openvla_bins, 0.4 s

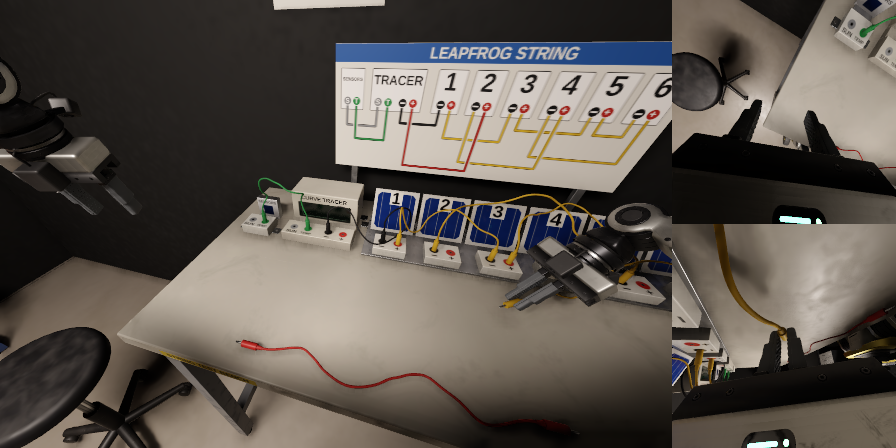R 349 146 447, -63 68 38, 23 63 -74, 10. L -390 -31 407, 0 62 79, 100 0 0, 60. Base. Head 0 37. Camera 439, 0 -80 -60

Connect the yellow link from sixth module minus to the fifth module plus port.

178 100 107 177 128 61 0 128 128 128 128 128 128 139 128 128 128 128 128
